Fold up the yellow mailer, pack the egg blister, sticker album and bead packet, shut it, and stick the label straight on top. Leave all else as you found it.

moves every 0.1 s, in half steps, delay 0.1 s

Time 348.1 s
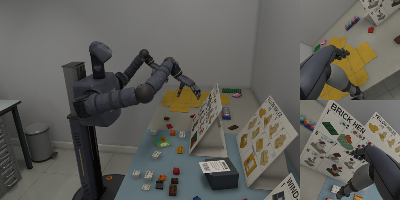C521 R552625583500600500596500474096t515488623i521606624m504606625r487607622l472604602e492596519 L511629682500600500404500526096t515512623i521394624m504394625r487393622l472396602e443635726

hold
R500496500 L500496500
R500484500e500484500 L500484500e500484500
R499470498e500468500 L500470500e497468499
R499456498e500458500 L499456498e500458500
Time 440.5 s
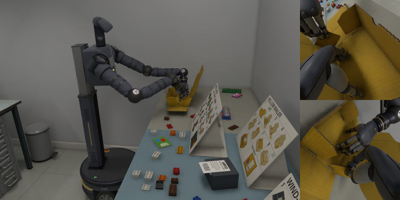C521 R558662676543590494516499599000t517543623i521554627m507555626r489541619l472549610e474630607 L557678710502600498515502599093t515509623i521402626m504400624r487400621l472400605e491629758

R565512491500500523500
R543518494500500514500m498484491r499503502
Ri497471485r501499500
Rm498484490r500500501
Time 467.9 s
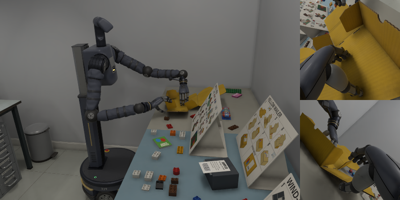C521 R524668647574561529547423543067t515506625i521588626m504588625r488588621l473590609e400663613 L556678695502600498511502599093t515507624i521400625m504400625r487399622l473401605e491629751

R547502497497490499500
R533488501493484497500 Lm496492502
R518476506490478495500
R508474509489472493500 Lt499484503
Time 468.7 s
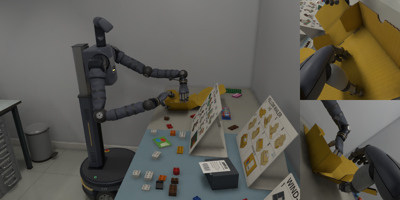C521 R529660651568560541524429566065t515507625i521587626m504587625r488588621l473590609e417661605 L556678695502600497511502599092t515507625i521400625m504400625r487399622l473401605e491630752

R507504519468484498500t501523497i500489499m500494499 Lt499484502
R507506519467488499500t500491500i500504500m500501500r500499500l499500500
R507508519467488499500i500506500m500501500r500499500l499500500
R507508519467488499500t499478500i500507500m500503500r500501500l500501500 Lt499485502
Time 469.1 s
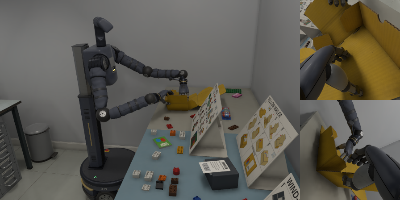C521 R528659656566568533514446583048t515519624i521580625m504583625r488584621l472587609e423657598 L556678695502600498511502599092t515507624i521400625m504400625r487399622l473401605e491630752

R509504525469488500500i500500499m500499500r500499500l500498500
R514498541471494502500i500499500 Lm496492501
R518492555472500503500t500498500i500497500m500497500r500497500l500497500
R520494563474504504500t501511501i500496500m500499500r500494500l500495500
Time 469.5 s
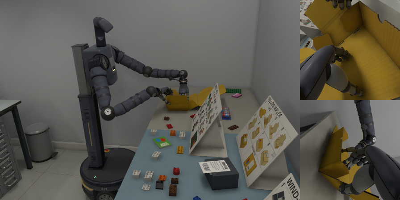C521 R528658663564574520508468594066t515502624i521583625m504583625r488584621l472585609e431653595 L556678695502600498511502599092t515507624i521400625m504400625r487399622l473401605e491630752

R521500560476504503500t502525499i500490499m500496499
R516506537t503537495i500485498m500493499
R511506507t502530495
R505502478510496501500t499493500i500509501m500503501r500504500l500504500
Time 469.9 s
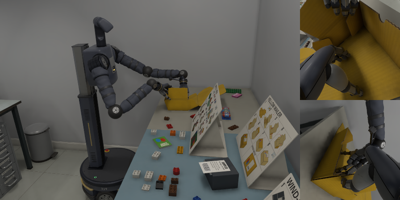C521 R530657672564577508511481598036t516523623i521570624m504577624r488578621l472581609e441654602 L556678695502600498512502599092t515507624i521400625m504400625r487399622l473401605e491630752

R500496458521492499500i500512502m500504501r500502500l500502500e465492466
R499496442527490498500t499474502i500514501m500507501r500505500l500505500e452490457
R500496432529490498500t500486500i500503500m500501500r500500501l501500500e449488456
R501498429528492497500t500488500i500505500m500504500r500504500l501502500
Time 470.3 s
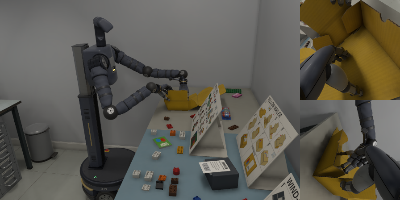C521 R528655664564573522505467594059t515508624i521581625m504582625r488582621l472585609e435652596 L556678695502600498511502599092t515507624i521400625m504400625r487399622l473401605e491630751

R497500431525494499500t500498500i500505500m500504500r500505500l500504500
R485490446518496503500t500502500m500505500
R472474463511500510500i500504500m500504500r500504500l500504500
R464466487502502515500
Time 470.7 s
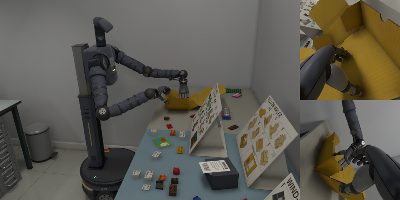C521 R523651652564568536501452588068t515504624i521586625m504586625r488587621l472589609e425650590 L556678695502600498511502599092t515507624i521400625m504400625r487399622l473401605e491630752

R466466507496504517500
R485482509496504512500
R502498503 Lm496492500
hold
